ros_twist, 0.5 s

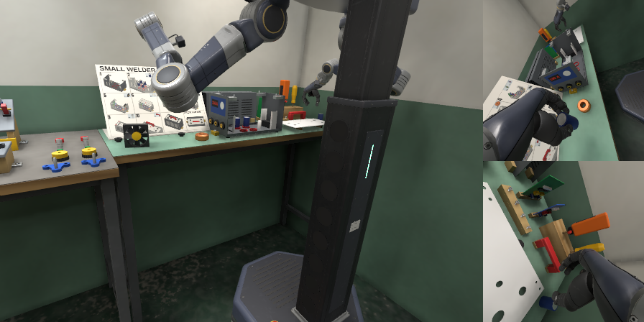R 472 -466 934, 11 -43 -90, 97 26 0, 42, tips 15 18 124, 24 75 126, 6 75 126, -10 40 66, -22 39 60. L 378 328 996, 0 0 -100, -41 91 1, 21, tips 16 -30 124, 24 -64 125, 5 -67 125, -10 -41 57, -22 -41 51. Base. Camera -550 689 1104, 78 -53 -34, -55 -83 5

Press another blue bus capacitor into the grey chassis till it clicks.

right_twist: {linear: {x: 0.000, y: -0.168, z: -0.069}, angular: {x: -0.17, y: -0.04, z: 0.00}}
right_gripper: {position: 0.042}
right_thumb: {thumb_x: 0.000, thumb_y: 0.000, thumb_z: 0.000}
right_index: {index_x: 0.000, index_y: 0.000, index_z: 0.000}
right_middle: {middle_x: 0.000, middle_y: 0.000, middle_z: 0.000}
right_ring: {ring_x: 0.000, ring_y: 0.000, ring_z: 0.000}
right_little: {little_x: 0.000, little_y: 0.000, little_z: 0.000}
left_twist: {linear: {x: 0.022, y: -0.213, z: 0.080}, angular: {x: 0.01, y: -0.01, z: -0.30}}
left_gripper: {position: 0.006}
left_thumb: {thumb_x: 0.000, thumb_y: 0.000, thumb_z: 0.000}
left_index: {index_x: 0.000, index_y: 0.000, index_z: 0.000}
left_middle: {middle_x: 0.000, middle_y: 0.000, middle_z: 0.000}
left_ring: {ring_x: 0.000, ring_y: 0.000, ring_z: 0.000}
left_little: {little_x: 0.000, little_y: 0.000, little_z: 0.000}
cmd_vel: {linear: {x: 0.000, y: 0.000}, angular: {z: 0.000}}
